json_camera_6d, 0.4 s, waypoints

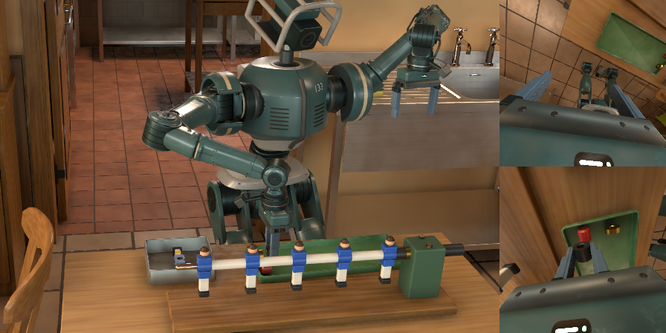R 56 210 1844, -4 92 38, -26 -38 89, 28. L 447 -151 1983, -5 92 39, -91 12 -39, 110. Base. Camera 984, 5 -92 -39
{"right": {"position": [0.056, 0.210, 1.844], "rotation": [-0.966, 0.062, -0.251, -0.255, -0.376, 0.891], "gripper": 0.028}, "left": {"position": [0.447, -0.151, 1.983], "rotation": [0.410, 0.372, -0.833, -0.911, 0.121, -0.395], "gripper": 0.110}, "base": [0.000, 0.000, 0.000]}

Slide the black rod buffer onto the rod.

{"right": {"position": [-0.067, 0.197, 1.763], "rotation": [-0.973, 0.048, -0.226, -0.227, -0.383, 0.895], "gripper": 0.000}, "left": {"position": [0.447, -0.151, 1.983], "rotation": [0.410, 0.372, -0.833, -0.911, 0.121, -0.394], "gripper": 0.110}, "base": [0.000, 0.000, 0.000]}
